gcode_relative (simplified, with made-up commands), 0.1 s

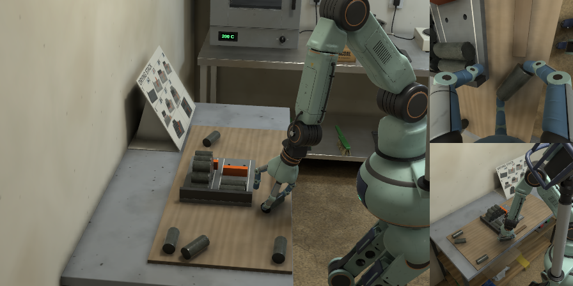R 360 149 49, 36 -16 -92, -78 49 -39, 82, tips 0 -44 146, 46 24 147, -45 24 146. Base. Camera 374 1714 993, 9 -89 -44, -99 -10 2

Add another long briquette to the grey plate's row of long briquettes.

G91 G1 X0.0 Y0.0 Z0.0 A0.0 B0.0 C0.0 S65.7
